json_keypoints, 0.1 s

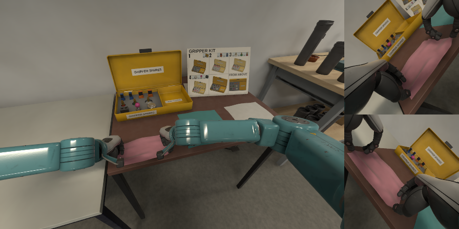R 489 -83 34, 2 0 -100, 98 21 1, 22, tips 15 29 124, 21 66 125, 4 66 125. L 490 111 36, 1 0 -100, -98 20 -1, 22, tips 15 -28 125, 21 -65 126, 4 -66 125. Base. Head -14 41. Camera 170 -21 498, 73 -19 -66, -25 -97 0
{"right": {"points": [487.3, -83.1, 154.3, 468.5, -87.5, 34.0, 509.7, -78.7, 34.7], "thumb": [15.5, 28.6, 124.3], "index": [21.0, 65.8, 125.5], "middle": [4.3, 65.6, 125.4]}, "left": {"points": [488.7, 111.3, 156.0, 469.5, 115.1, 35.7, 511.0, 106.5, 36.2], "thumb": [15.3, -28.2, 124.6], "index": [21.2, -65.3, 125.5], "middle": [4.2, -65.7, 125.1]}, "base": [0.0, 0.0, 0.000], "head": [-0.250, 0.720]}

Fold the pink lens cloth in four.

{"right": {"points": [483.2, -83.0, 140.3, 464.4, -87.5, 20.1, 505.5, -78.7, 20.7], "thumb": [15.4, 28.7, 124.3], "index": [21.2, 65.9, 125.3], "middle": [4.2, 65.5, 125.3]}, "left": {"points": [485.8, 110.0, 142.0, 465.9, 114.0, 21.8, 507.6, 105.3, 22.1], "thumb": [15.2, -28.2, 124.6], "index": [21.1, -66.1, 125.0], "middle": [4.1, -66.4, 125.0]}, "base": [0.2, -0.1, 0.000], "head": [-0.252, 0.720]}
